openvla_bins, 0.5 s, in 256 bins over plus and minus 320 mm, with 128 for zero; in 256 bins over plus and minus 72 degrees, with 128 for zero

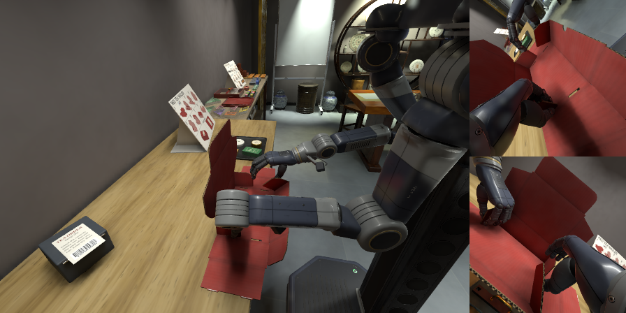R 100 81 766, -49 76 43, -87 -42 -24, 54, tips 15 12 124, 21 81 125, 4 81 125, -13 81 122, -28 83 109. L -2 222 620, -18 83 53, -22 49 -84, 0, tips 17 -41 123, 23 -53 124, 3 -53 124, -12 -54 120, -27 -53 109. Base. Camera 1317, -4 -87 -49

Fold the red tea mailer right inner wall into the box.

134 120 145 129 133 131 165 128 126 128 128 129 128 128 130 128 128 130 128 128 130 128 128 128 128 128 128 128 0 128 128 128 128 128 128 128 128 128 128 128 128 128 128 128 128 128 128
